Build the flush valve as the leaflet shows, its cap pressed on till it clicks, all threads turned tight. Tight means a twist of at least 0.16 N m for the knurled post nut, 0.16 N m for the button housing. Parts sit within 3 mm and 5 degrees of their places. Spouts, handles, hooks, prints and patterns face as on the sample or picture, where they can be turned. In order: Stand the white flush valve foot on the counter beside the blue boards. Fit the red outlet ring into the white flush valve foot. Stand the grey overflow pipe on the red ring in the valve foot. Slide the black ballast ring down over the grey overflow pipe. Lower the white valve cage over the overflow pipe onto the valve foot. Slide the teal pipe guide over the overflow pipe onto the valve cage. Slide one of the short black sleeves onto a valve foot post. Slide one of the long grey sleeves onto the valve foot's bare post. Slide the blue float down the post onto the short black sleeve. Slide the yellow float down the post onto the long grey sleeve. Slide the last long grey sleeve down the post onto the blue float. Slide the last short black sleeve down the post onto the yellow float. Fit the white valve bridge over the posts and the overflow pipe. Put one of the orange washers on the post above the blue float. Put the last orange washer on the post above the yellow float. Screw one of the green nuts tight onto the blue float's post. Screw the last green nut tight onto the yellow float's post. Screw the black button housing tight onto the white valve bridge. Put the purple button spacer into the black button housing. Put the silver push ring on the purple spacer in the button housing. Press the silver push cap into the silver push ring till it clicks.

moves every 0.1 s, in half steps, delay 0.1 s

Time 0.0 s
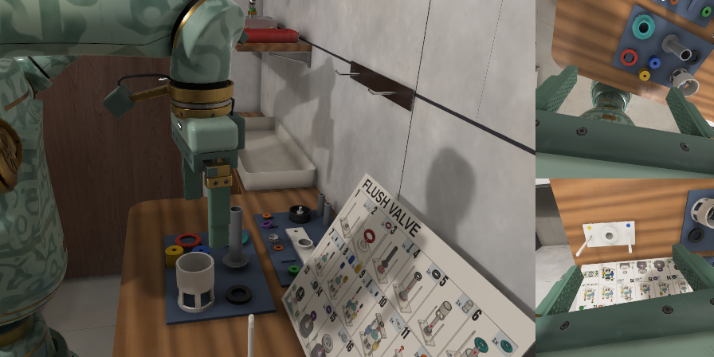C524 R485566372501600500462500592110e418512343 L469567495499600500538500408110e412521540

hold
B500504501
B501513505
B501526510
R497496508 L497500508 B501538514
B501548517
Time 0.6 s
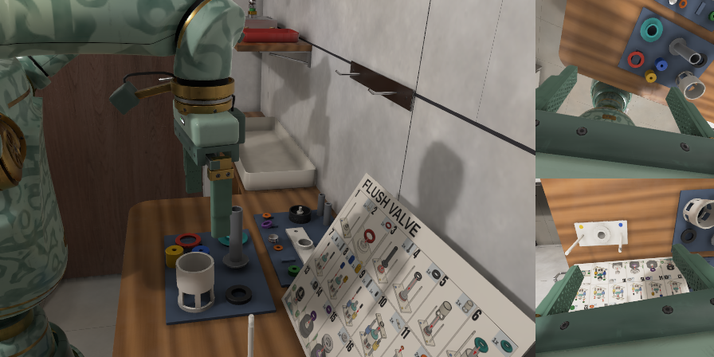C524 R484566384500600500459500591110e417512354 L464567507499600500541500409110e406521550

B501555520
B501558521
B502558521
B502555520
B501549518
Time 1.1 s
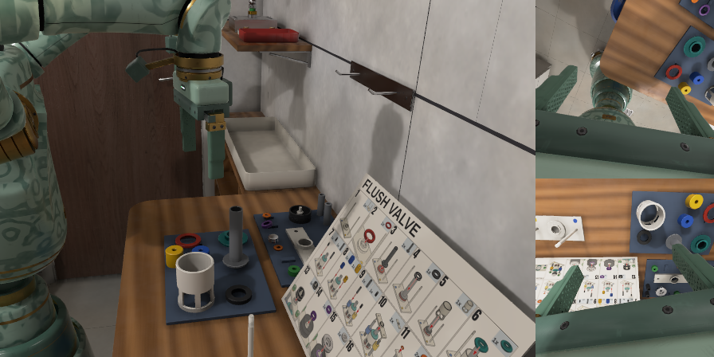C524 R477566420501600500453500588110e414512381 L449567541499600499547500412110e391521576

B501541515
B501530511
B500516506
hold
hold
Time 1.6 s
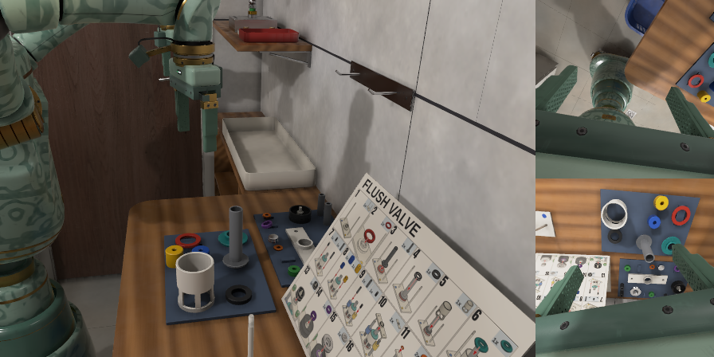C524 R472566441501600500449501586110e410512402 L439567561499600499551499414110e377521596

hold
hold
hold
hold
hold
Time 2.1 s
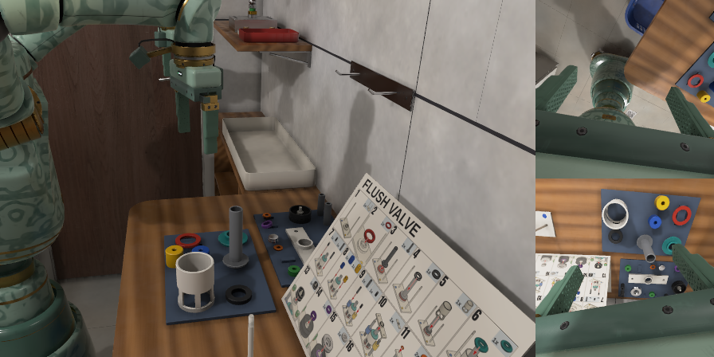C524 R472566440501600500449500586110e410512402 L439567560499600499551500414110e377521595

hold
hold
R502506493501500499500 L494510506
R508516482502502496500 L488520514
R518526461504504490500 L477532528
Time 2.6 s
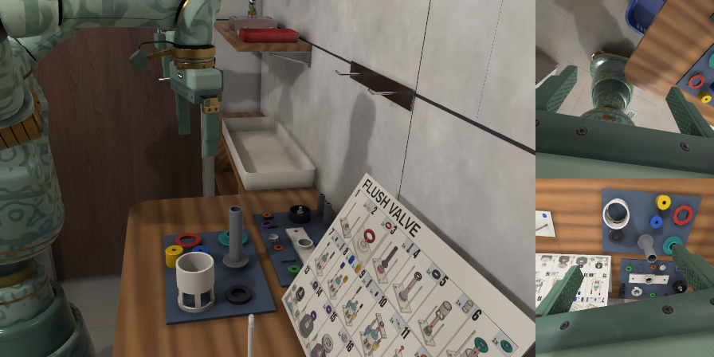C524 R473567438501600501450500586110e410513401 L439569560499600499551500414110e377522596

R525532443509506486500 L466544540
R531538429509506483500 L458552551
R534542420509508480460 L455554557
R537546417510508479460 L453558561
R539546416509508480460 L453560561
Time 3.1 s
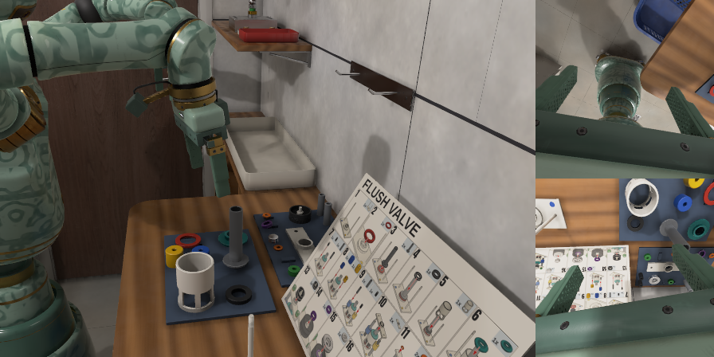C524 R481577421516598509455499589110e406527389 L429582573500600499550500414110e369528611

R539548416508508479500 L453558558
R539548416508508479500 L455554557
R537546415508508479500 L461550549
R537544415508510479460 L469542537
R539544413506510478465 L480530522
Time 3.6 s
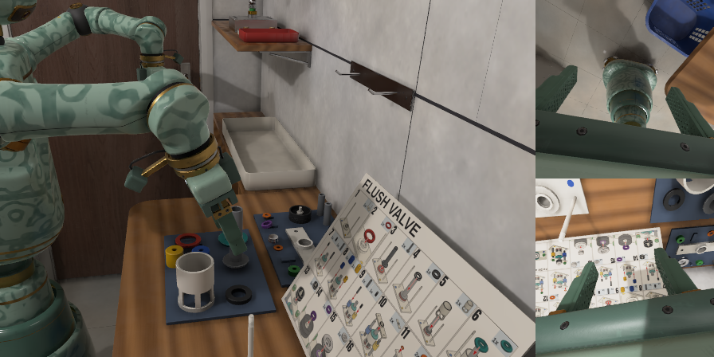C524 R492590398535592516461499592069e401541382 L417597588500600499551500414110e356537624

R537540415506508478500 L490518512
R531536429505508482500
R524530444503506486500
R515520464502504490500
R508512479500504494500
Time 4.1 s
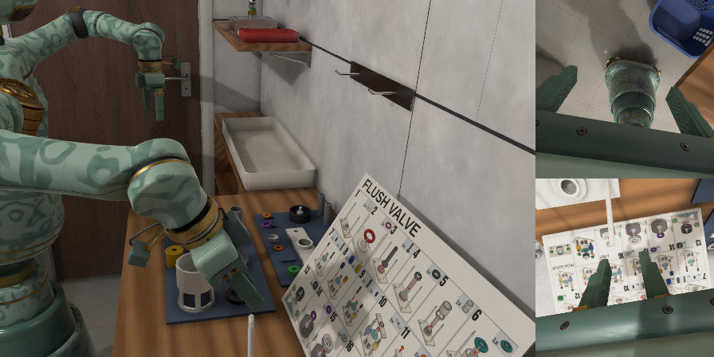C524 R500600380550585518467500594035e401549380 L415601590499600499551500414110e353539627

R502504490500502497500
hold
hold
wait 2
R500506500
R500516500
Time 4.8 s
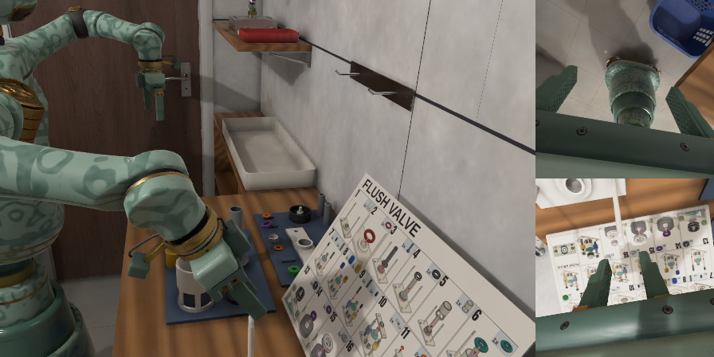C524 R501601378552584518468500595035e401550380 L415601590499600499551500414110e353539627

R499530499
R497542500
R499542501
R500534500
R500524500
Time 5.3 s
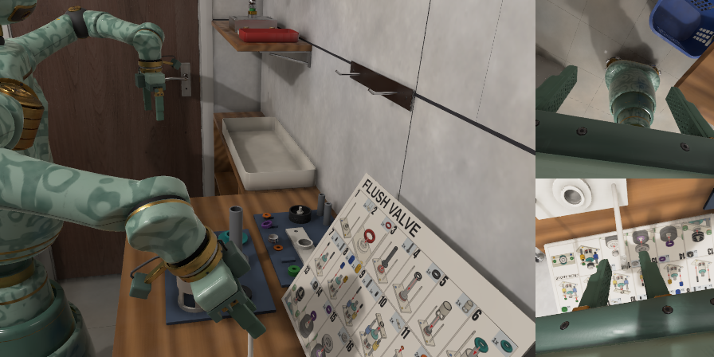C524 R501610378552584518468500595035e402552380 L415601590499600499551500414110e353539627

R499514499
hold
hold
R499498501500500500465
hold
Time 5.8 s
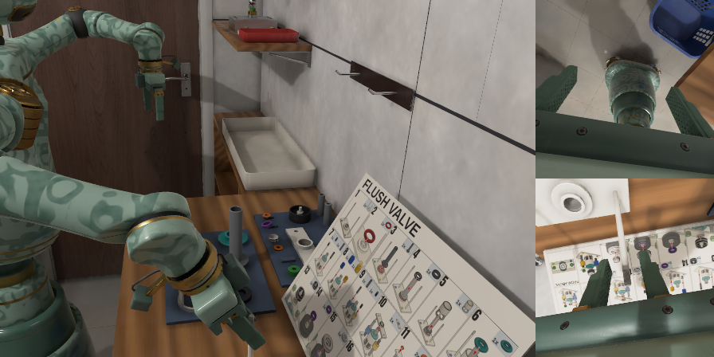C524 R501614378552584517468500595033e402553380 L415601590499600499551500414110e353539627

hold
hold
R500498500
R500486500
R499472501
R496462507
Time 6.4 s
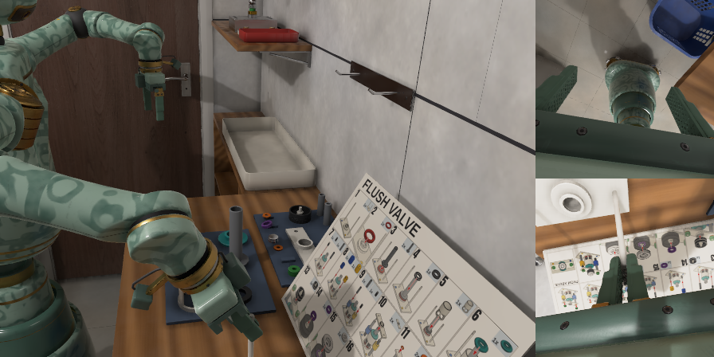C524 R501612378552584518468500595007e402552380 L415601590499600499551500414110e353539627

R492456518499498499500e486494497
R488454539500494497500
R482454559501490499500
R476454576500488500500
R473452584500488500500 L499500501
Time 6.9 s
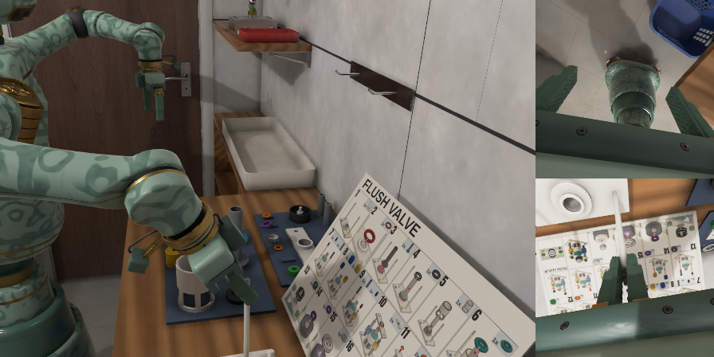C524 R497601388551584520464499593007e397548379 L415601590499600500551500414110e353539627

R472454587500486500500
R472454587500486500500
R472454587501486499500
R472456587501486499500
R472458587499488499500
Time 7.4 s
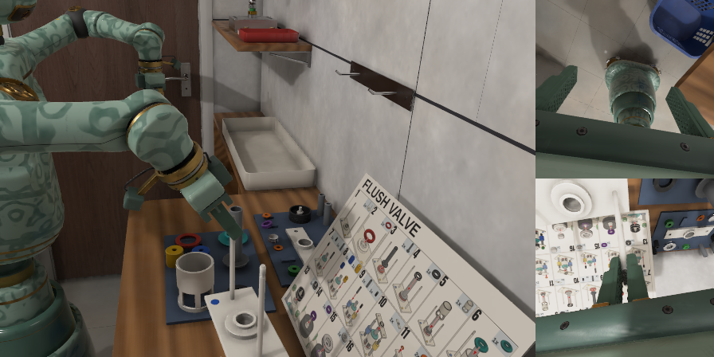C524 R491590409548584525454499589007e394543380 L415601590499600500551500414110e353539627

R472460587499488499500
R472462587501486499500e513496505
R472462587501486499500e518498505
R474464588501486499500
R474468588501486499500
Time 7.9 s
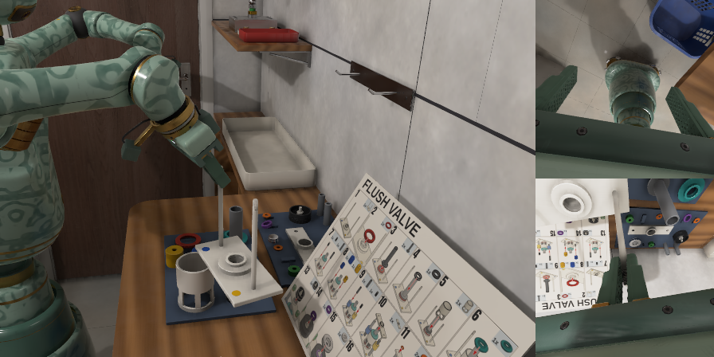C524 R483578435545584531443500582007e397539382 L415601590499600500551500414110e353539627

R472472587500486500500
R471476586500486500500
R471482586501486499500
R472484587501488499500
R474486586500488500500
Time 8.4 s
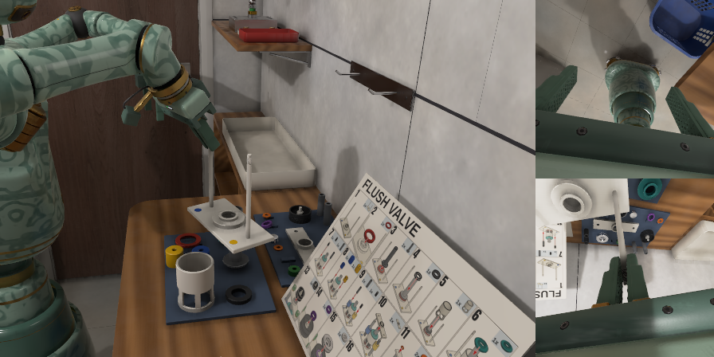C524 R476573457541584536434500575007e405538384 L415601591499600500551500414110e353539627

R474490586501486499500
R474494586501486499500
R473494584501488499500
R473496584500488500500
R471498586500488500500
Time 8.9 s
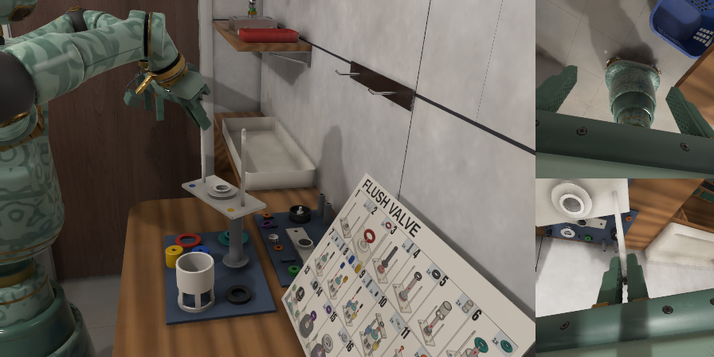C524 R468571482536584541425500567007e420528395 L415601590499600500551500414110e353539627

R472506587500486500500
R472512587501486499500
R473522584501488499500
R473532584500488500500
R473542584499488499500
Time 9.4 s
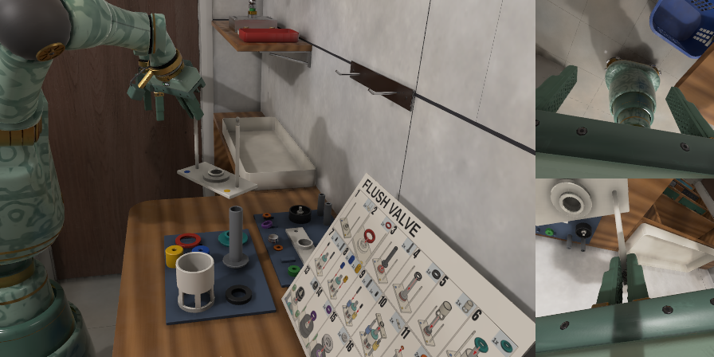C524 R461575506531584545418499557007e427513415 L415601590499600500551500414110e353539627

R474552586499488499500e549486589
R473560584500486500500e567518585
R475564581500486500500e572534584
R477564569500490500500e565544574
R482564553501492499500e558558561
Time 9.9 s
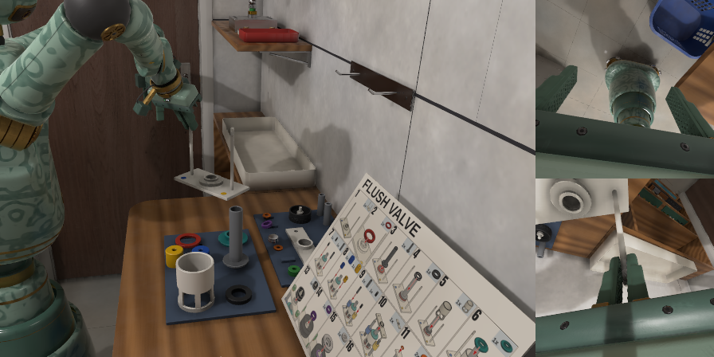C524 R454589527526584548412500548007e440514434 L415601591499600500551500414110e353539627

R489564532e551564539
R494562517500498500500e543566525
R497556506e531554518
R500546500
R499530499
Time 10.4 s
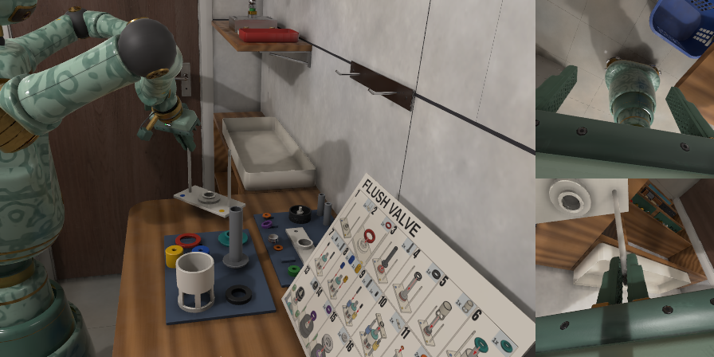C524 R452608536523584550410499544007e454531445 L415601591499600499551500414110e353539627

R499518499
R500508497
hold
hold
hold
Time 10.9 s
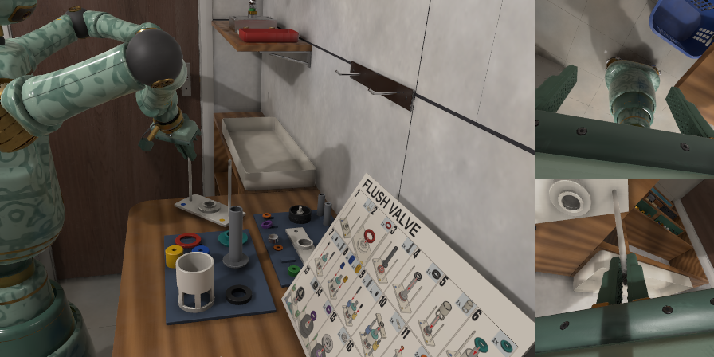C524 R452611536523584549410499544007e455533445 L415601591499600499551500414110e353539627

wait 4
R497498500500498497500
R496504498502496496500
R496508496
R496508496501498499500
R497506497501496499500
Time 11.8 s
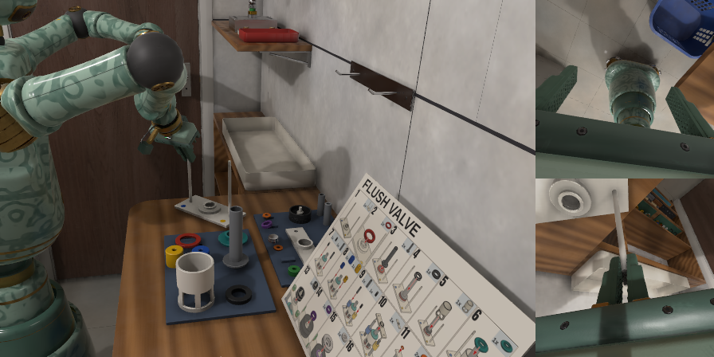C524 R451613535524583551410500543007e455534445 L415601591499600499551500414110e353539627

R497504497503496497500
R497504497
R497504497501498499500
R497504497
R500498500499500499500
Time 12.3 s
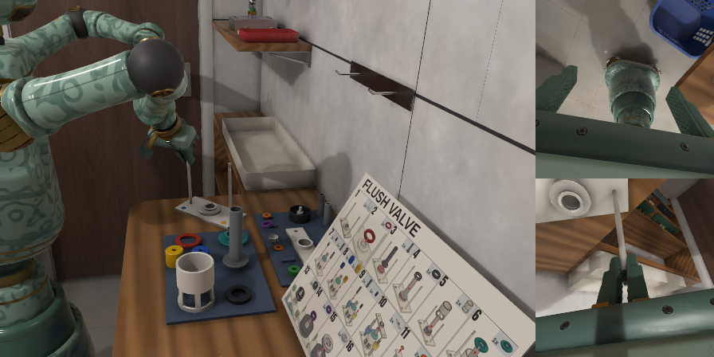C524 R451614535523581553408500540007e456536443 L415601591499600499551500414110e353539627

R500498500497502500500
hold
hold
hold
hold
R500500500500500500523
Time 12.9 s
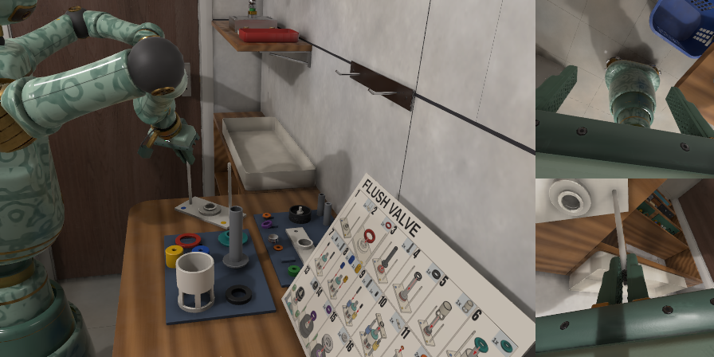C524 R451614535524582552409500541007e456536444 L415601591499600499551500414110e353539627

hold
hold
hold
R499492499
R497482500
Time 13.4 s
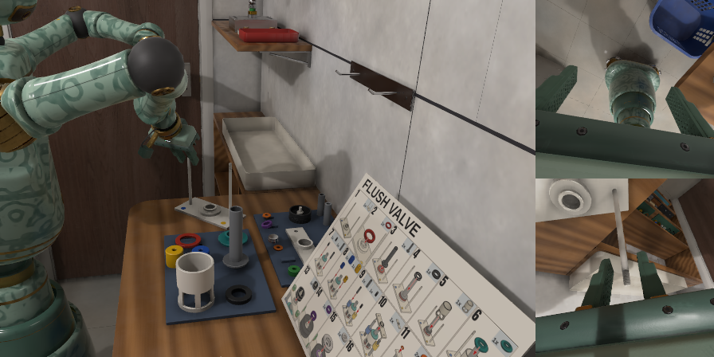C524 R451614535524582552409500541030e456536444 L415601591499600499551500414110e353539627

R499470496
R500462486499500501500
R504462463493502504500
R507468435487504507500e473476440
R512478414483506508500e472490424
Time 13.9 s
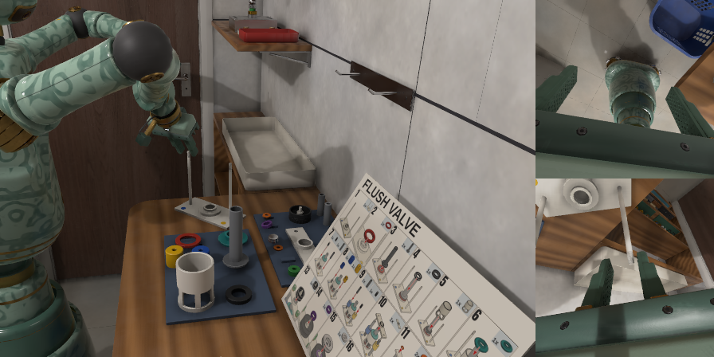C524 R452604527522585548409500542030e450528435 L415601591499600499551500414110e353539627

R512486400479506509500e469500419
R511492393477508511500
R510496391478508512500
R511498393478508512500
R513500391477508511500e466536427
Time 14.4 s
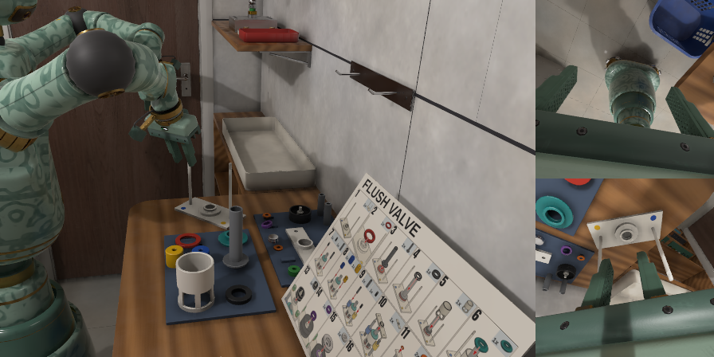C524 R455602502517593532412499547030e443530416 L415601591499600499551500414110e353539627

R511500390476508512500e468544434
R510502391477508514500
R510502391477508514500
R511502390477506514500
R509502403478506512500
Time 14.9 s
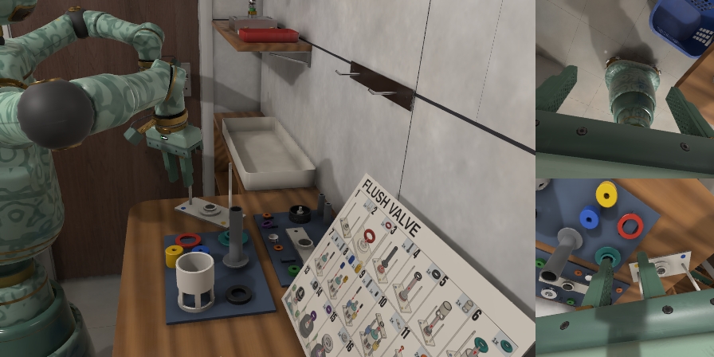C524 R458602470506599511416499554030e431548395 L415601591499600499551500414110e353539627

R508502421481506509500
R506502442486504505500
R504500463490502504500
R500500480
hold
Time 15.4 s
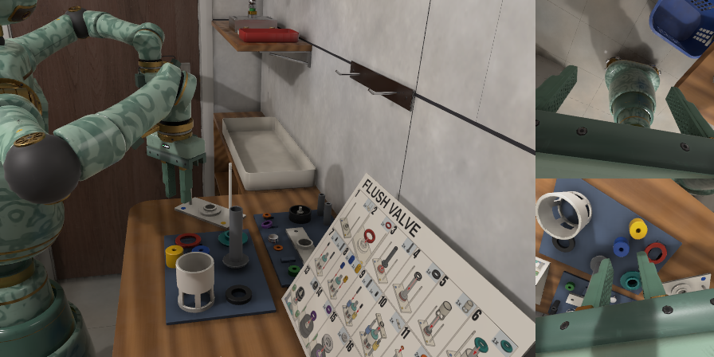C524 R459602456500600501417499556030e429561391 L415601591499600499551500414110e353539627

hold
R500500497
hold
hold
B499500504
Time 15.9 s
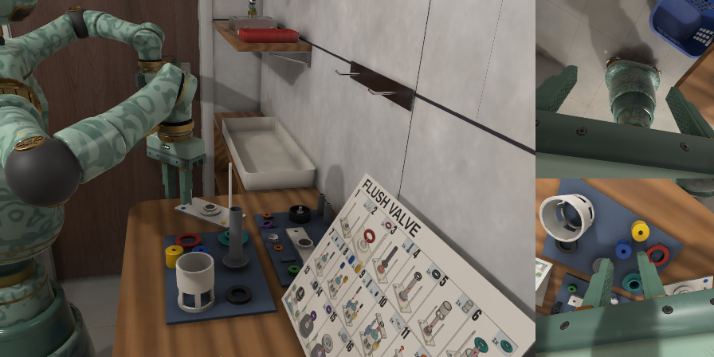C524 R460603456500600501417500556030e429562391 L415601591499600499551500414110e353539627

B495498517
B489497535
B484495550
B481494559
B480494563
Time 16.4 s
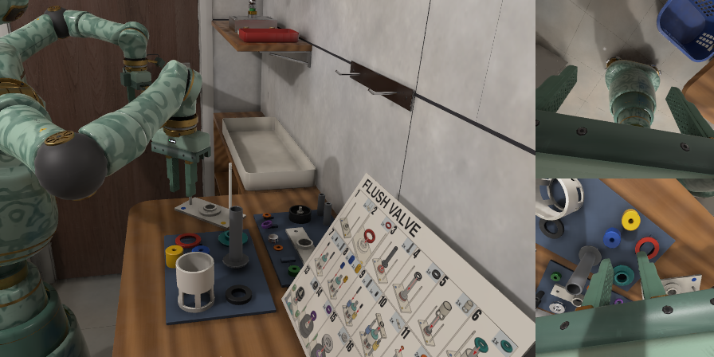C524 R460602466500600501411500546030e436562397 L400601595499600499560500420110e338539624

B481494560
B484495550
B489497536
B494498518
hold
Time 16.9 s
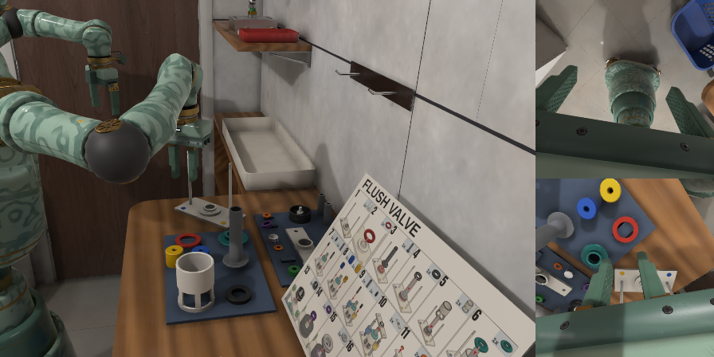C524 R458602482500600501404500529030e448562411 L376601598500600499574500433110e307539615

hold
hold
hold
hold
hold
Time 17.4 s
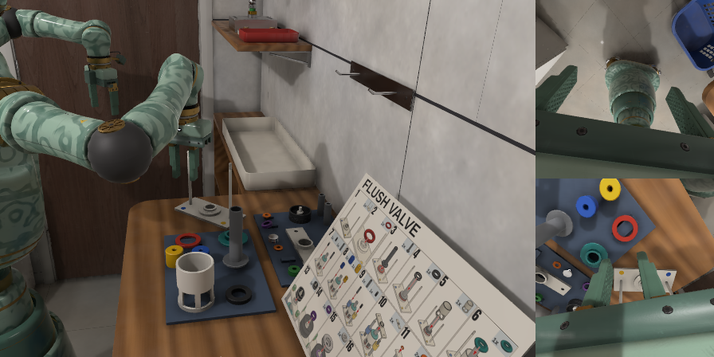C524 R458602483500600501404500529030e448562412 L376601598500600499574500433110e306539614

R500512500500502500500
R500528500
R500544500500506500500
R500556500500510500540
R499566501500514500540
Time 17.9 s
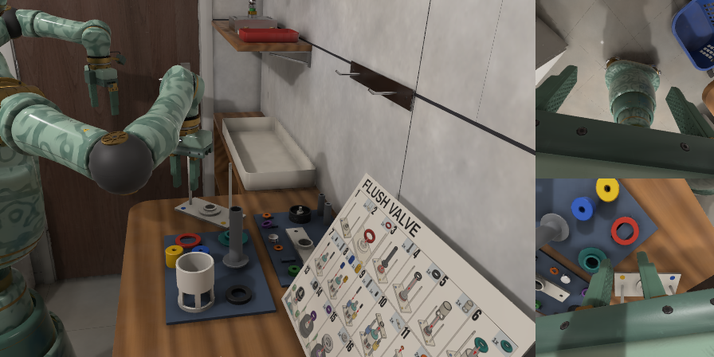C524 R458612483500600501406499534045e448569412 L376601598500600499574500433110e306539614

R499570501500514500528
R499570501499514499500e492554500
R499570501499514499500e489560503
R499564501501512499500
R499556501501508499500
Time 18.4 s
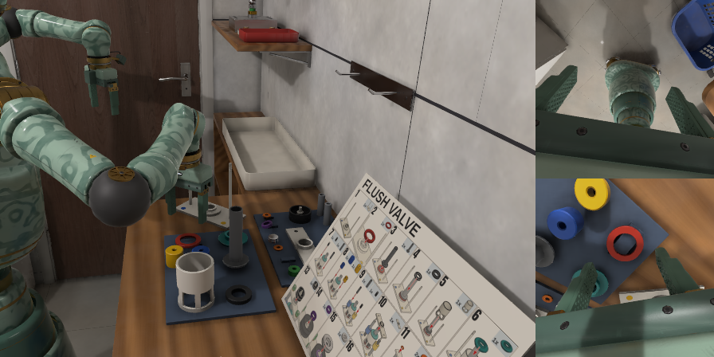C524 R458631483500600501411500546073e445584412 L376601598500600499574500433110e306539614

R500538500500506500500
R500522500
hold
hold
hold
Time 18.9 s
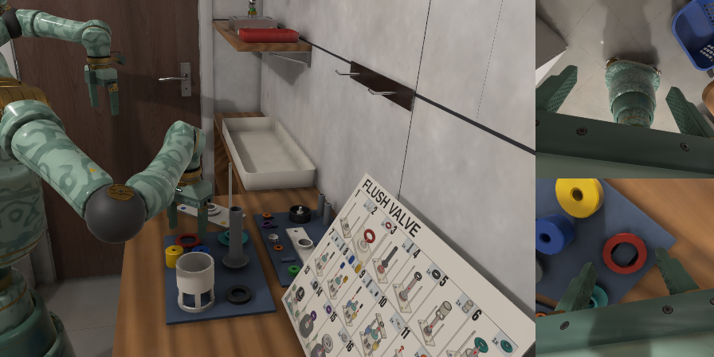C524 R458637483500600500412500548073e444588412 L376601598500600499574500433110e306539614

R500506500
R500514500
R500522500e491526503
R500526500e489530503
R500520500e490522501
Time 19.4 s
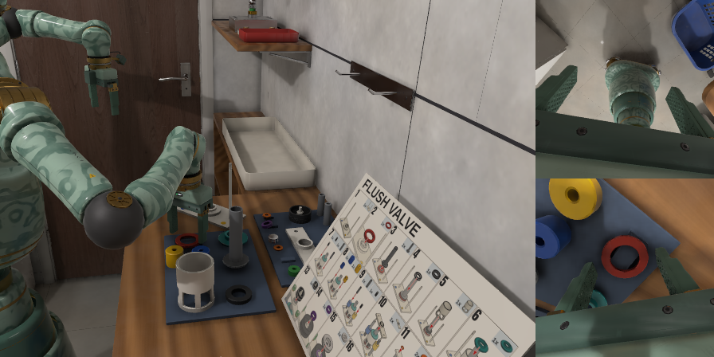C524 R458641483500600501412500548073e443591413 L376601598500600499574500433110e306539614

R499512499
hold
hold
R500498500500500497481
hold
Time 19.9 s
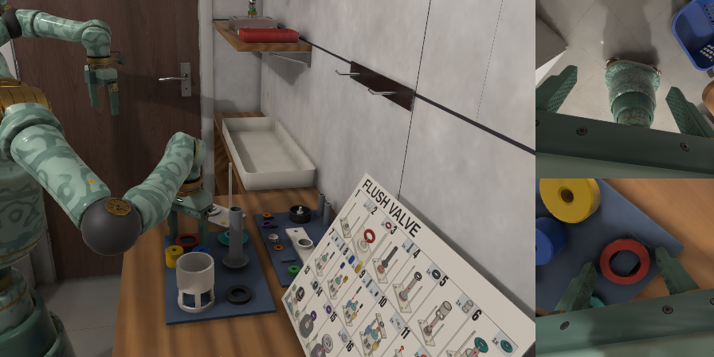C524 R459643483501600500412500548073e441594413 L376601598500600499574500433110e306539614

R500500500500500500500
R500500500
R499498499
R499490499
R499478501
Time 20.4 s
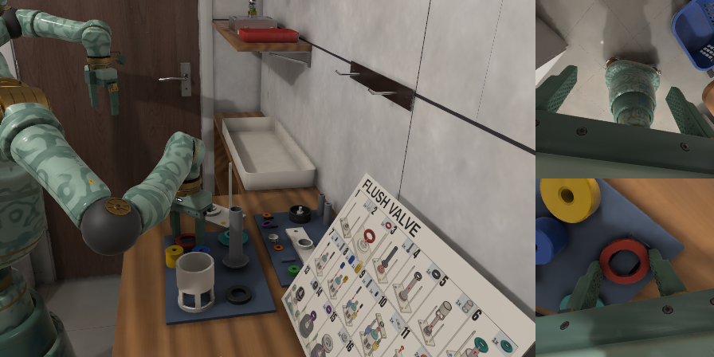C524 R458643483501600500412500548057e441594413 L376601598500600499574500433110e306539614

R501464507500498500500
R502454517500494500500
R505446537500486500500e533484538
R510442557500480500500e538504560
R512442571500476500500e542512579
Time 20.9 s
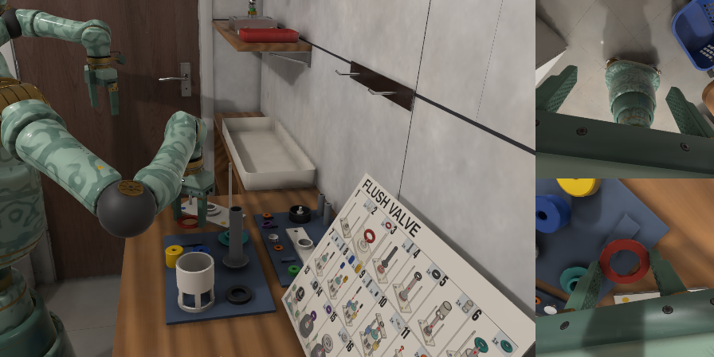C524 R460630491501600500408500540057e449588420 L376601598500600499574500433110e306539614

R514442578500472500500e542510590
R514446581501470499500e539496590
R514452581501470499500e536478584
R514466581501472499500e528476581
R514484578503472500500e518486577
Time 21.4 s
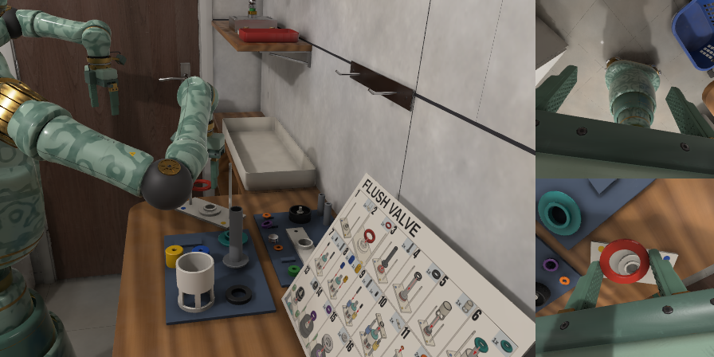C524 R463617512500600500401500514057e459586444 L376601598499600499574500433110e306539614

R511508567503476500500e509496558
R509530550501482499500e500514544
R505552531501488499500
R502570517
R501574507501498499500
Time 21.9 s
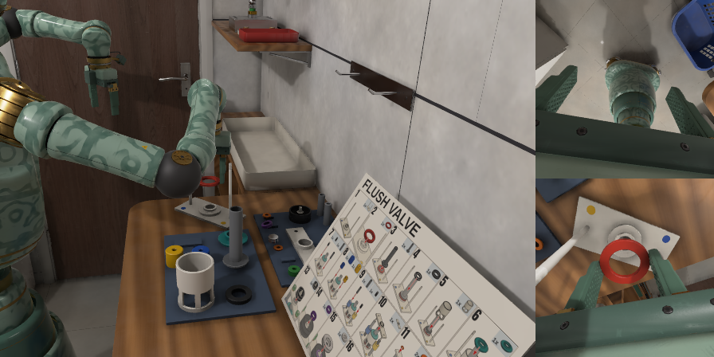C524 R466628524500600500400500499057e459592455 L376601598500600499574500433110e306539614

R500568500
R500552497
R499532499
R500514500
R500502500
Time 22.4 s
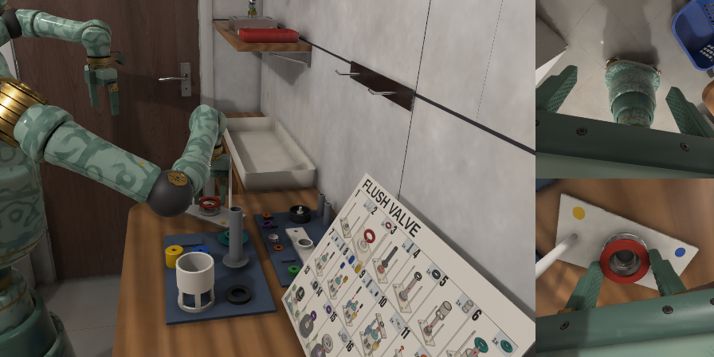C524 R466640524500600500400500498057e455599454 L376601598500600499574500433110e306539614

hold
R499498499
R499500499
R499504499
R499506499501500501500e494512500
R500508500
R500510500
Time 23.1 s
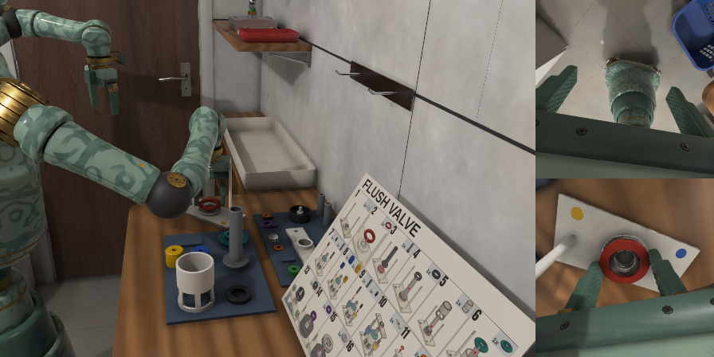C524 R466641524500600501400500498057e454601454 L376601598500600499574500433110e306539614

R500508500
R497508500
hold
R499502499
hold
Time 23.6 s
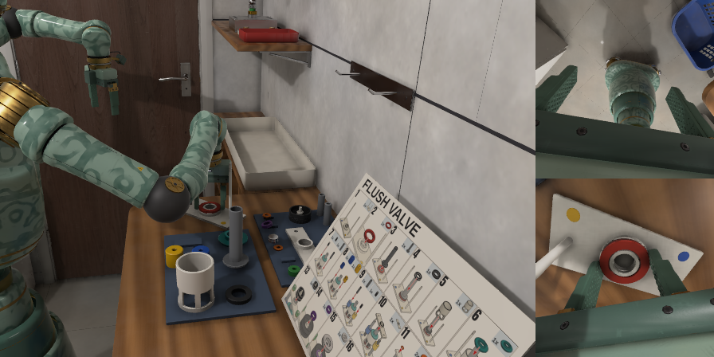C524 R466643525500600501400500498057e454602454 L376601598500600499574500433110e306539614

hold
R500500500500500500510
R500500500500500500509
hold
hold
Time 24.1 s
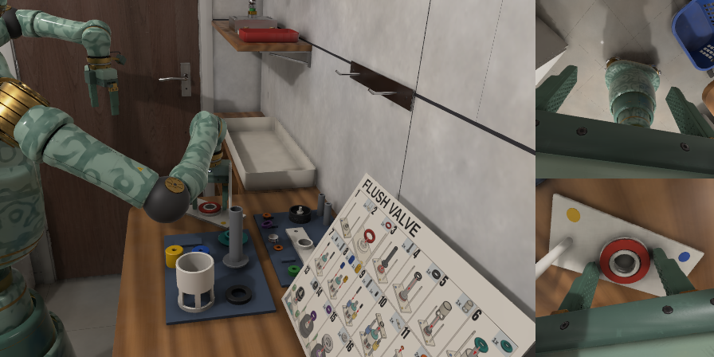C524 R466643525500600501400500498066e454602454 L376601598500600499574500433110e306539614

R499490499
R499476499
R500458500
R500442500
R499428499
